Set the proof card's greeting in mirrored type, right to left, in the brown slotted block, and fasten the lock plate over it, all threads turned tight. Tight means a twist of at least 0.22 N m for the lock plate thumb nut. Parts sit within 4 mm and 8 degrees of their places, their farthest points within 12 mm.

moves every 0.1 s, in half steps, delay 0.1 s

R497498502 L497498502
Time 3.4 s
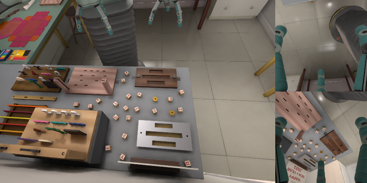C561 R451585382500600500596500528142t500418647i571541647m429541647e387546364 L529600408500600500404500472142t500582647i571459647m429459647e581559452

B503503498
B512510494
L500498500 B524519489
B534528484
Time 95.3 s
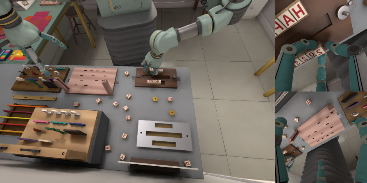C561 R402591342500600500467500594142t500418647i571541647m429541647e348549384 L509652370484597518402483506025t500520645i518491646m482490646e583573375

L501502506482500501500
L502504511476500503500
L502504511476500503500
L501502509482500501500
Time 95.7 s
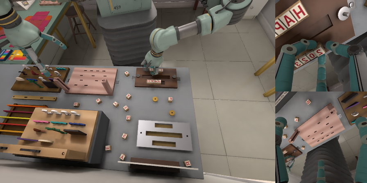C561 R402591342500600500467500594142t500418647i571541647m429541647e348549384 L509653370483598507402483508024t500520645i518491646m481491646e585574376

hold
hold
hold
R513508499500488500500t500504500i497498500m503498500 L499498503
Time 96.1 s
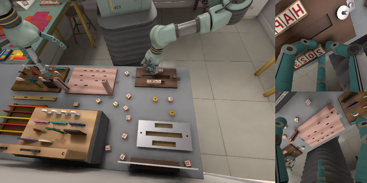C561 R402591342500600500467500594142t500418647i571541647m429541647e348549384 L509653370483599502402483509024t500520645i518491646m481491646e586574377

R526520494500474500500t500512500i490494500m510494500 Lt500502500i499499499m502500499
R548542483501452497500i490494500m510494500 L497496502t500505501i503497501m498497501
R566560475502432496500t500510499i491495499m509495499 L497494502t500507501i505496501m495496501
R582574470503418494500t500506500i491495500m509495500 L498484501i505496501m495496501
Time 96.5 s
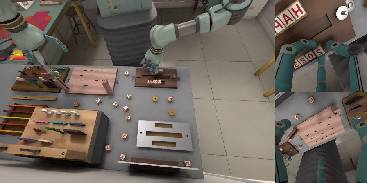C561 R407595340501600501453500588128t500428647i562536647m438536647e350550380 L508653370483599502402483509027t500522646i519490646m481490646e585574376

R587578467505412492500t500505500i490495500m510495500 L501476502
R588580469504412491500t500505500i490494500m510494500 L504466502500498500500
R588580469501412490500t500506500i490494500m510494500 L512460505502494499500
R588580469500412488500t500508500i490494500m510494500 L536442502502482496500
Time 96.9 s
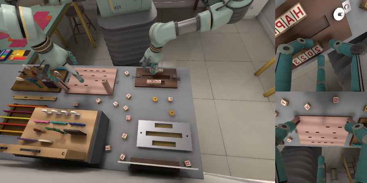C561 R424612333504600506410501544103t500437647i550529647m450529647e363555365 L508649370483599502402483508039t500527646i524486647m476486647e586571377

R587580467500410488500t500508500i490494500m510494500 L566428501506466494500
R587580467500410488500t500509500i490494500m510494500 L593420501507454491500
R588580469497410488500t500508500i490494500m510494500 L609420500506448490500
R588580469496412486500t500509500i489494500m511494500 L618422500505444488500
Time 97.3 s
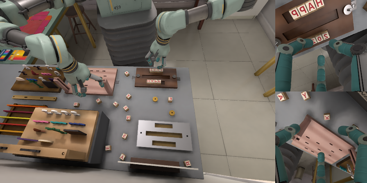C561 R438626327506599509400507495082t500445647i540523647m460523647e373560356 L518638370486599501401486490039t500527646i524486647m476486647e594563384

R585580471496412486500t500510500i489494500m511494500 L618422500505444488500
R575576474496420486500t500512500i490494500m510494500 L618424500505444488500
R562568480496428486500t500512500i495497500m505497500 L614426500505446488500
R540552488498448489500t500512500i496498500m504498500 L602432500503450489500
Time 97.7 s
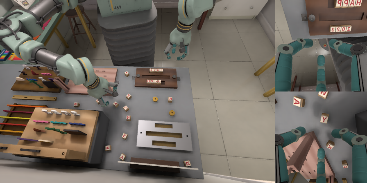C561 R455641321509599512420514442055t500457647i527516647m473516647e389568347 L541623369493600500411494456039t500527646i524486647m476486647e607554401

R521536497498466492500t500506500 L583442500501458490500
R505518501498484497500t500506498i490494496m510494496 L558458500499472491500
Rt500503500i499500500m501499500 L538472501500482493500
Rt500505499i495497498m505497498 L517486502
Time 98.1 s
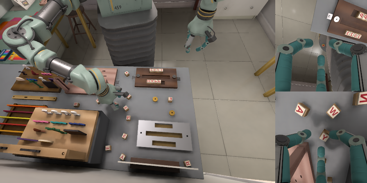C561 R460650320510599514438517423036t500469646i520512645m480512645e395573345 L559612369499600500427499431039t500527646i524486647m476486647e613550415

Rt500510497i490494496m509495496
Rt500501500i501500500m499501500
Rt500499501i506503502m494503502
hold
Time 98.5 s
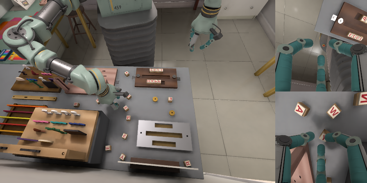C561 R460650319510599514438517423026t500475645i516509644m483510644e395573345 L561611369500600500429500430039t500527646i524486647m476486647e613549415

hold
hold
L496496500
R496498500
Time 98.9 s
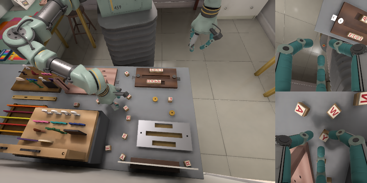C561 R460650320510599514438517423038t500473646i523513646m477513646e395573345 L561611369500600500429500430039t500527646i524486647m476486647e613549415

hold
hold
hold
R500508504
R504520507
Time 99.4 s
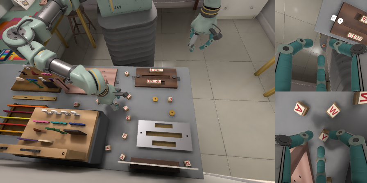C561 R460650319510599514438517423038t500473646i523513646m477513646e394573345 L560611368500600500429500430039t500527646i524486647m476486647e613549415

R505528509
R503526505t500503500i497498500m503498500
R499516503t500504500i496498500m504498500
Rt500504500i496498500
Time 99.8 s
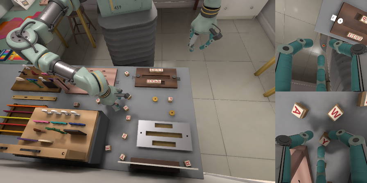C561 R461655320510599514438517423035t500474646i522513646m478512646e395577345 L560611368500600500429500430039t500527646i524486647m476486647e613549415

Rt500504500i497498500m503498500
Ri496498499m504498499
R498498501t500503499i495497498m505497498
Rt500503499i495497498m505497498
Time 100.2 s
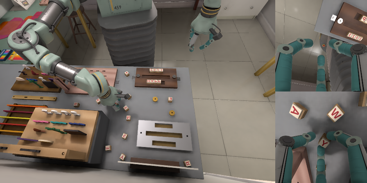C561 R461655320510599514438517423027t500479646i519510646m481510646e395577345 L560611368500600500429500430039t500527646i524486647m476486647e613549415

R498494501i495498498m505498498
R498488501
R495476499
R494464497
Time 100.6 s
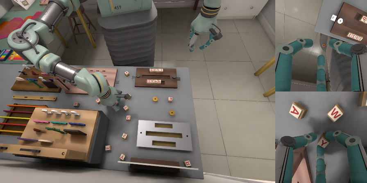C561 R460654320510599514438517423024t500481645i518509646m482509646e395576345 L560611368500600500429500430039t500527646i524486647m476486647e613549415

R492458495
R495458496
R496472498
hold
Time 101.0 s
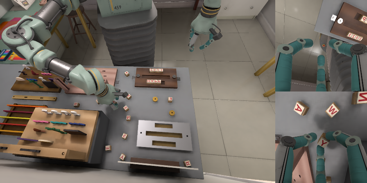C561 R460647319510599513438517423024t500481645i518509646m482509646e394571345 L560611368500600500429500430039t500527646i524486647m476486647e613549415

R497496502
hold
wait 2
R514490508500504500500
R533484517502512499500
